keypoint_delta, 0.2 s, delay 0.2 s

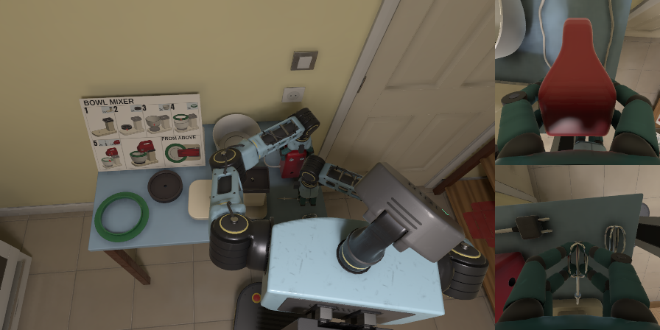R 264 1192 528, 7 100 -2, 2 -2 -100, 4, tips 19 -10 130, 19 11 130, -19 10 130, -19 -9 129. L 216 1103 672, -1 100 9, 99 0 13, 66, tips 19 41 131, 19 -42 131, -19 -42 131, -19 42 131. Base. Camera 1244, 3 87 49, 100 -4 0

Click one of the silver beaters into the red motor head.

R509483502471500467459495478t500519489i500470482m500472483r500528483 L500498499485500500515500503t500476496i500536492m500537492r500463492 B500500500
